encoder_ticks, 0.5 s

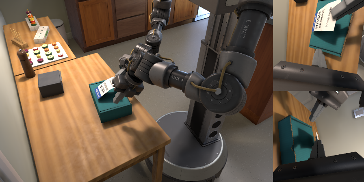R joints -4 15 -53 96 23 -7 -74, 441 -15 124, 85 48 -22, 25 -1 97, 0. L joints 35 30 -71 107 -38 -59 20, 472 94 110, 48 -26 -84, -87 1 -49, 0. Torso joints 858. Base. Camera 625 727 707, -27 -71 -65, -93 37 -2
2001,2219,1440,3145,2315,1965,1204,0,2446,2391,1243,3261,1615,1380,2279,0,858,0,0,2048

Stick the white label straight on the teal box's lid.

1997,2213,1439,3106,2316,2001,1213,0,2468,2327,1264,3195,1565,1412,2300,0,858,0,0,2048
